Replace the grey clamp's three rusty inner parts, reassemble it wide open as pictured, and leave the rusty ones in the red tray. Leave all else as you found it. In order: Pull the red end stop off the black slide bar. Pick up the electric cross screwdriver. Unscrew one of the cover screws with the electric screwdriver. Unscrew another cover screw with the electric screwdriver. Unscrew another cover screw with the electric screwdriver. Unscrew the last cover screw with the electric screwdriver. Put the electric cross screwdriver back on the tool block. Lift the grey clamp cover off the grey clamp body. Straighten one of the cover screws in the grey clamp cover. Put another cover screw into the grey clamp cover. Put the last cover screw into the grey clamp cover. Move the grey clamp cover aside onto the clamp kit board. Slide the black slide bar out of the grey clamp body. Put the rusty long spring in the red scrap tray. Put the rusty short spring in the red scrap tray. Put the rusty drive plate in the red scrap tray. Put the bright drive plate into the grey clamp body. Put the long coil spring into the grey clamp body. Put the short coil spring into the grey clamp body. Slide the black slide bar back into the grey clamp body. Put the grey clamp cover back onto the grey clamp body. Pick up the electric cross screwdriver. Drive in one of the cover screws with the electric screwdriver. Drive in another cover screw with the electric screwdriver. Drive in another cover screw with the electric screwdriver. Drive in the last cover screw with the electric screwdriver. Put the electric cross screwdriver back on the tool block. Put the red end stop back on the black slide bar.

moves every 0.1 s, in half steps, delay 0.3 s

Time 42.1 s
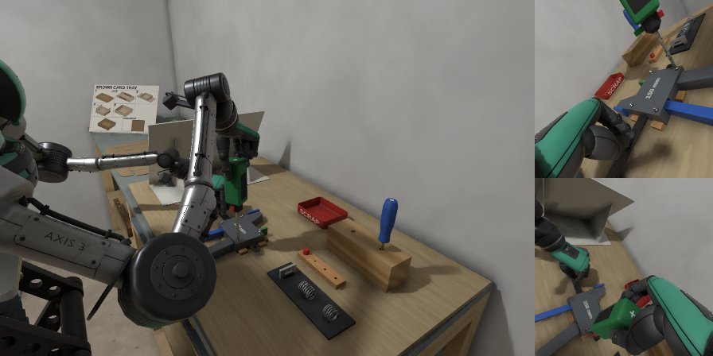C524 R484570415502600500540499592035t516520624i523571626m506570625r490543556l478542551e472566321 L467618454526596498404527509000t515452622i524449626m505452624r490457556l478458551e347580455

R500518496
R504518494
R506518495
R507520497
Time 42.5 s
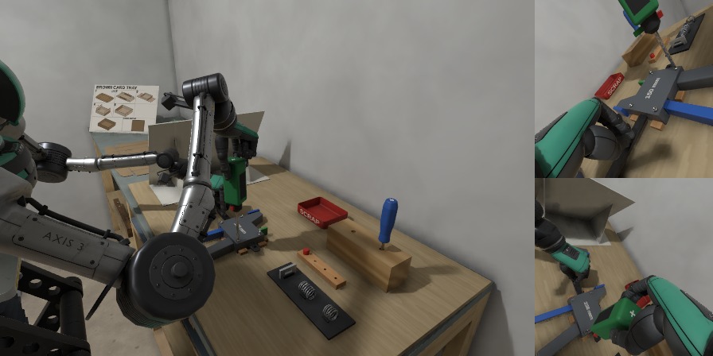C524 R483570416502600500540499592035t516520624i523571626m506570625r490543556l478542551e471566322 L467618454527596498404527509000t515452622i524449626m505452624r490457556l478458551e347580455

R507520501
R504520505
R501520506
R497520503
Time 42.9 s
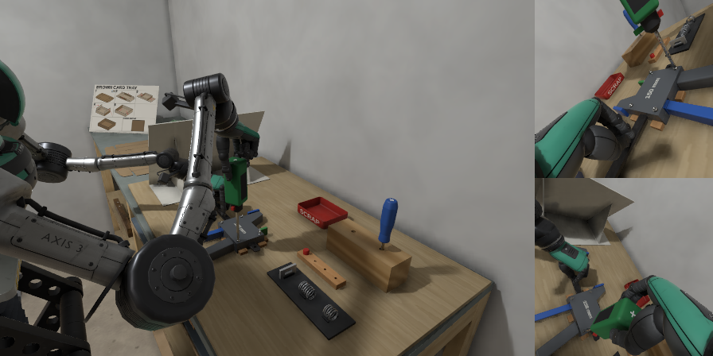C524 R484569415502600501540499592035t516520624i523571626m506570625r490543556l478542551e472566321 L467618454526596498404527509000t515452622i524449626m505452624r490457556l478458551e347580455

R496520502
R499520498
R503522497
hold
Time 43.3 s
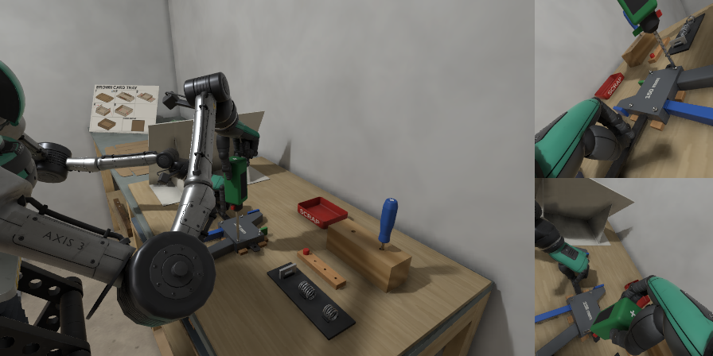C524 R483569416502600500540499592035t516520624i523571626m506570625r490543556l478542551e472566322 L467618454527596498404527509000t515452622i524449626m505452624r490457556l478458551e347580455

R504522498
hold
hold
hold
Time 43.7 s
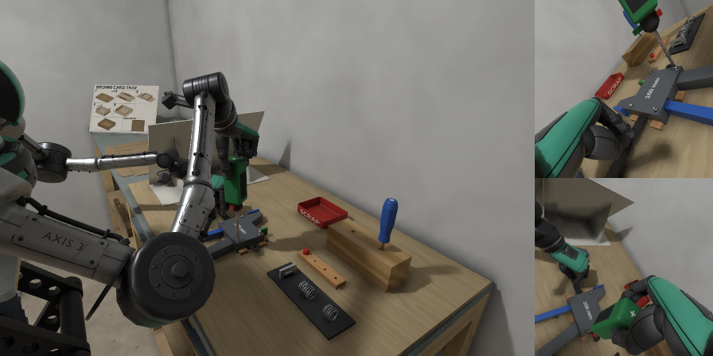C524 R483569415502600500540499592035t516520624i523571626m506570625r490543556l478542551e472566321 L467618454527596498404527509000t515452622i524449626m505452624r490457556l478458551e347580455

hold
hold
hold
hold
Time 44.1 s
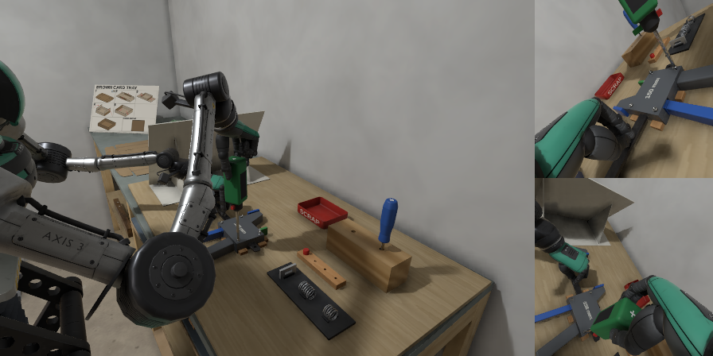C524 R483569415502600500540499592035t516520624i523571626m506570625r490543556l478542551e472566321 L467618454527596498404527509000t515452622i524449626m505452624r490457556l478458551e347580455

hold
hold
hold
hold
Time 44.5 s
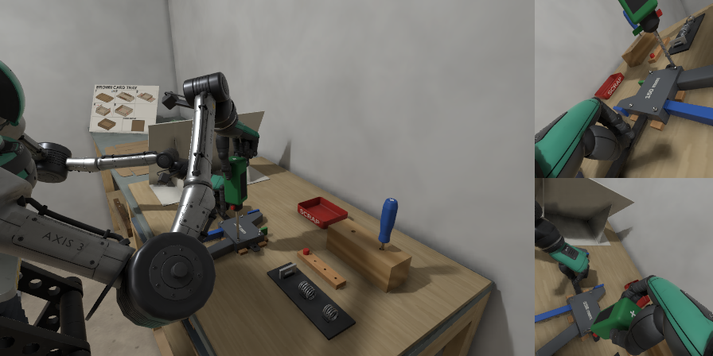C524 R483569415502600500540499592035t516520624i523571626m506570625r490543556l478542551e472566321 L467618454527596498404527509000t515452622i524449626m505452624r490457556l478458551e347580455

hold
hold
R502520499
R502506499
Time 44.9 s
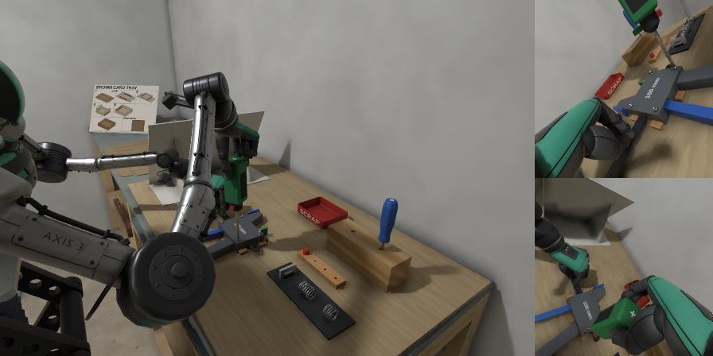C524 R483569415502600500540499592035t516520624i523571626m506570625r490543556l478542551e472566321 L467618454527596498404527509000t515452622i524449626m505452624r490457556l478458551e347580455

R501490502
R494478511
R483470525
R469480544
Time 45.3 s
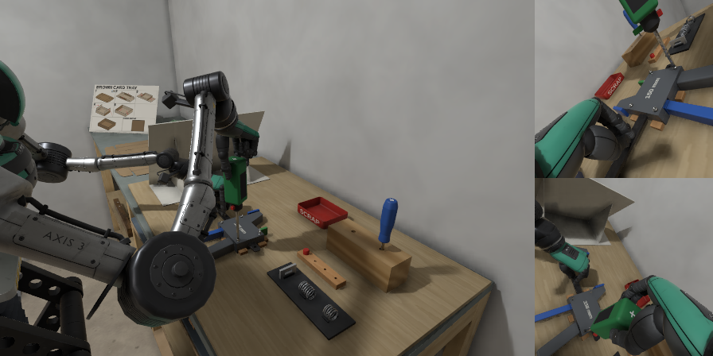C524 R483569415502600499540500592035t516520624i523571626m506570625r490543556l478542551e472565322 L467618454526596498404527509000t515452622i524449626m505452624r490457556l478458551e347580455

R461492559
R458500567
R459504564
R463502556e496484539
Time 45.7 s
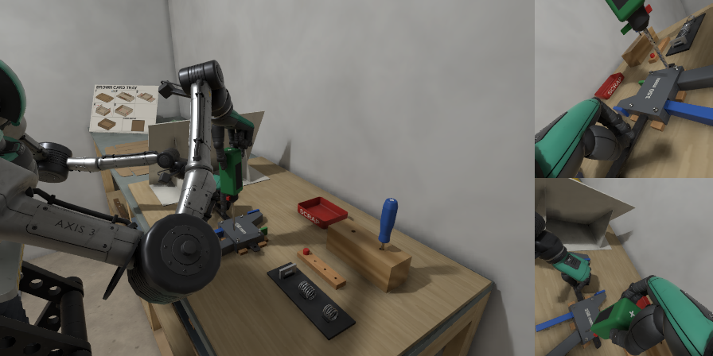C524 R479565422502600499540500592035t516520624i523571626m506570625r490543556l478542551e472563328 L467618454526596498404526509000t515452622i524449626m505452624r490457556l478458551e347580455

R470502542e504476524
R486500522e507482510
hold
R500498500
